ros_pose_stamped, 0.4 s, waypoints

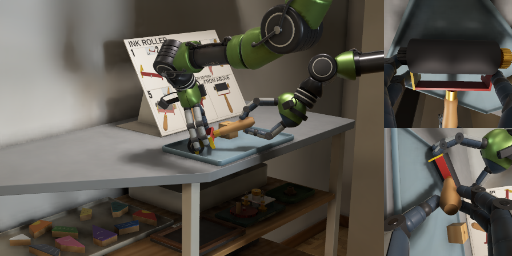R 471 62 77, 75 56 -35, 46 -5 89, 19, tips 0 -17 145, 12 20 146, -12 19 146. L 558 137 43, -25 -20 -95, 56 -83 3, 109, tips 0 67 146, 12 -66 147, -12 -52 147. Base. Camera -484 1368 473, 64 -73 -25, -75 -66 1
right_pose: {position: {x: 0.4710, y: 0.0623, z: 0.0774}, orientation: {x: 0.479, y: 0.668, z: 0.544, w: 0.169}}
right_gripper: {position: 0.0194}
right_thumb: {thumb_x: 0.0000, thumb_y: -0.0172, thumb_z: 0.1447}
right_index: {index_x: 0.0115, index_y: 0.0199, index_z: 0.1465}
right_middle: {middle_x: -0.0115, middle_y: 0.0187, middle_z: 0.1461}
left_pose: {position: {x: 0.5581, y: 0.1369, z: 0.0433}, orientation: {x: 0.944, y: 0.285, z: -0.153, w: 0.061}}
left_gripper: {position: 0.1094}
left_thumb: {thumb_x: 0.0000, thumb_y: 0.0673, thumb_z: 0.1460}
left_index: {index_x: 0.0115, index_y: -0.0659, index_z: 0.1473}
left_middle: {middle_x: -0.0115, middle_y: -0.0524, middle_z: 0.1472}
base: {forward: 0.0000, left: 0.0000, turn_left: 0.000}

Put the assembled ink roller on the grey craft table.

right_pose: {position: {x: 0.4697, y: 0.0631, z: 0.0776}, orientation: {x: 0.666, y: 0.480, z: 0.571, w: -0.014}}
right_gripper: {position: 0.0047}
right_thumb: {thumb_x: 0.0000, thumb_y: -0.0053, thumb_z: 0.1408}
right_index: {index_x: 0.0115, index_y: 0.0087, index_z: 0.1434}
right_middle: {middle_x: -0.0115, middle_y: 0.0097, middle_z: 0.1431}
left_pose: {position: {x: 0.5578, y: 0.1370, z: 0.0442}, orientation: {x: 0.945, y: 0.282, z: -0.152, w: 0.066}}
left_gripper: {position: 0.0948}
left_thumb: {thumb_x: 0.0000, thumb_y: 0.0442, thumb_z: 0.1497}
left_index: {index_x: 0.0115, index_y: -0.0468, index_z: 0.1504}
left_middle: {middle_x: -0.0115, middle_y: -0.0307, middle_z: 0.1459}
base: {forward: -0.0003, left: 0.0000, turn_left: 0.000}
